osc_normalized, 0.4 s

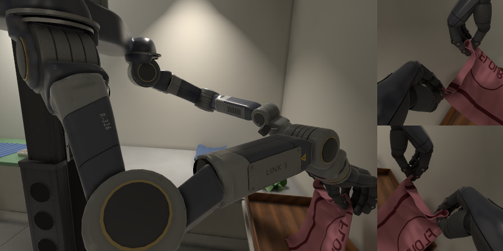R 641 -83 993, 25 16 -96, 81 51 29, 0, tips 12 49 120, 20 58 126, 4 58 126, -13 50 122, -27 52 109. L 643 46 993, 24 -17 -96, -80 53 -29, 0, tips 14 -51 120, 17 -59 126, 4 -50 122, -13 -51 121, -28 -52 109. Base. Camera 345 -550 1259, -12 97 -21, 99 13 2

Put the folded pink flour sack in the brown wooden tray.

[0.062, -0.001, -0.035, 0.000, 0.000, 0.000, 1.00, 0.000, 0.000, 0.000, 0.000, 0.000, 0.000, 0.000, 0.000, 0.000, 0.000, 0.000, 0.000, 0.000, 0.000, 0.000, 0.065, 0.000, -0.033, 0.000, 0.000, 0.000, 1.00, 0.000, 0.000, 0.000, 0.000, 0.000, 0.000, 0.000, 0.000, 0.000, 0.000, 0.000, 0.000, 0.000, 0.000, 0.000, 0.000, 0.000, 0.000]
